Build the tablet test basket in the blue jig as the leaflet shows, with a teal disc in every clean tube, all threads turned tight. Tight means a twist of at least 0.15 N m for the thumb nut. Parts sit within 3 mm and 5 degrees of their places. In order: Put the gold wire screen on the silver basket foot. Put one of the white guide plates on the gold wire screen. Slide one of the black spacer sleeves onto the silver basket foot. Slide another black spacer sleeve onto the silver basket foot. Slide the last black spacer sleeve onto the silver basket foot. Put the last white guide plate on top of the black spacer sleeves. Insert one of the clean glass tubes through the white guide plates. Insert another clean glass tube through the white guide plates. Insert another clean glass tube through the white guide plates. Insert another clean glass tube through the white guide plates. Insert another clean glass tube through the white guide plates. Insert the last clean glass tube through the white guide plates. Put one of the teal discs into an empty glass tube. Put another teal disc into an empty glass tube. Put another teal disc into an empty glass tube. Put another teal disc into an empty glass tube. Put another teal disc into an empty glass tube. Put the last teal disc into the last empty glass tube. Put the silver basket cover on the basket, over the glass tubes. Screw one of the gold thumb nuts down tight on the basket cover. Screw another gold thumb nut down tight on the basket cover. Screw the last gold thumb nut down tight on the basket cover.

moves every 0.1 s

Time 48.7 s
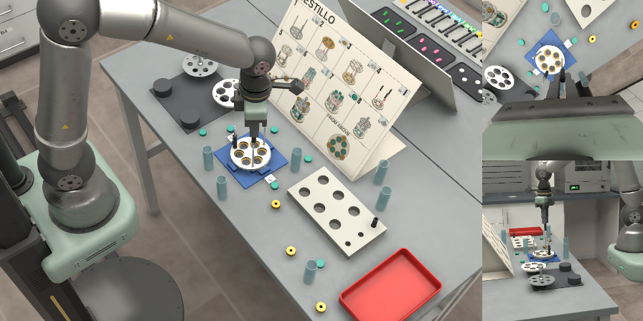C555 R508753451500600499503499400010e433650428

R500501500
hold
R500500500501500500497
R500500500501500500497
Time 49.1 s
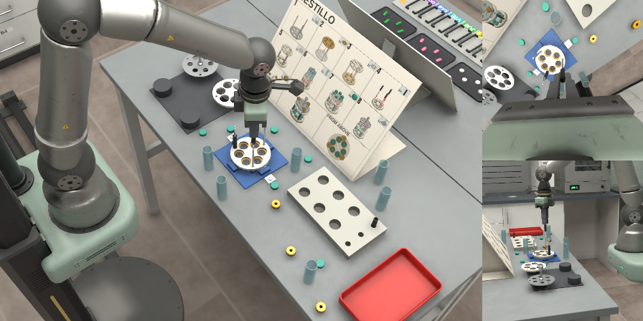C555 R507753451500600500503500400010e433650427

hold
R500500500499500500497
R500500500499500500497
R500500500500500500497
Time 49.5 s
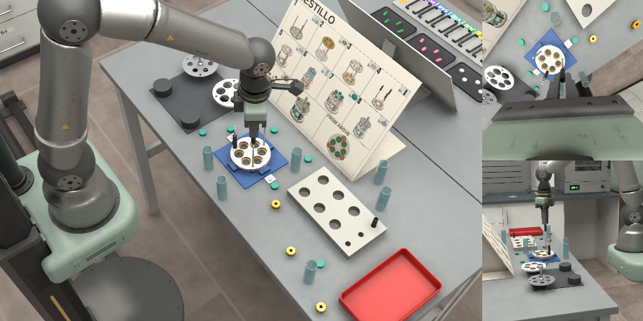C555 R507753451500600500503500400010e433650428

R500502500500500500497
R500507499500500500497
R500510500500500500497
R500510500500500500497
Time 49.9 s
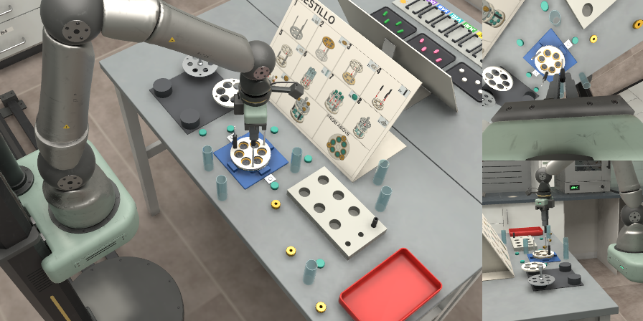C555 R508756450500600500503500400010e434650428

R500511500500500500497
R500515500500500500497
R500521500500500500497
R500527500500500500497
